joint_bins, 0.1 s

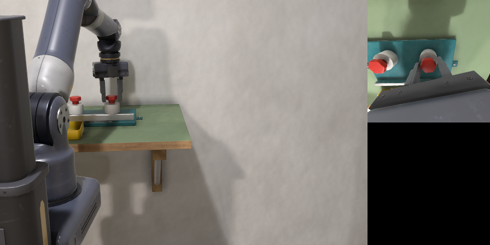R joints 4 48 59 0 74 152, 623 -40 66, 0 0 -100, 40 -92 0, 43. Torso joints 451. Camera -867 -366 406, 96 5 -27, 6 -100 0

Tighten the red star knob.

128 128 127 129 129 85 114 128
